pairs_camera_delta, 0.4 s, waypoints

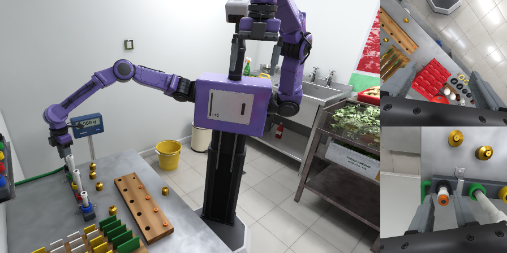R -564 137 1021, -4 89 45, 81 30 -51, 36. L 170 -160 615, -4 89 44, 96 16 -23, 94. Base. Camera 704, 4 -89 -44

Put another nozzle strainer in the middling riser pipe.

R: position x=+37 y=-33 z=-17 rotation rx=-0.2 ry=+0.4 rz=+0.2 | L: position x=+1 y=+0 z=+0 | base forward=+0 left=+0 turn_left=+0.0
